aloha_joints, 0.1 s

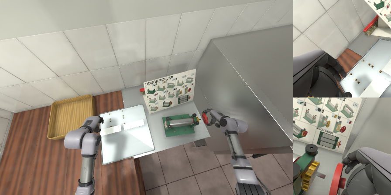R joints 1 32 82 49 -51 -8, 469 -446 111, -4 21 -98, 100 2 -3, 75, tips 14 0 124, 25 93 125, 5 87 125, -11 40 64, -27 38 58. L joints -15 6 125 4 -74 4, 390 291 218, 0 0 -100, -100 0 0, 33, tips 15 -23 124, 23 -71 126, 5 -71 126, -11 -40 66, -27 -37 59. Torso joints 746. Base. Head 0 63. Camera 223 0 939, 45 0 -89, 0 -100 0
[-0.254, 0.110, 2.190, 0.072, -1.290, 0.069, 0.35, 0.015, -0.023, 0.124, 0.023, -0.071, 0.126, 0.005, -0.071, 0.126, -0.011, -0.040, 0.066, -0.027, -0.037, 0.059, 0.019, 0.557, 1.429, 0.854, -0.883, -0.141, 0.78, 0.014, 0.000, 0.124, 0.025, 0.093, 0.125, 0.005, 0.087, 0.125, -0.011, 0.040, 0.064, -0.027, 0.038, 0.058, 0.746, 0.000, 0.000, 0.000, -0.001, 1.099]

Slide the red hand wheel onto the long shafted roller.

[-0.254, 0.111, 2.190, 0.072, -1.291, 0.069, 0.35, 0.015, -0.023, 0.124, 0.023, -0.071, 0.126, 0.005, -0.071, 0.125, -0.012, -0.041, 0.065, -0.027, -0.038, 0.059, 0.073, 0.593, 1.320, 1.111, -0.927, -0.233, 0.74, 0.014, 0.002, 0.124, 0.025, 0.090, 0.125, 0.005, 0.087, 0.125, -0.011, 0.040, 0.064, -0.027, 0.038, 0.057, 0.746, 0.000, 0.000, 0.000, 0.000, 1.099]
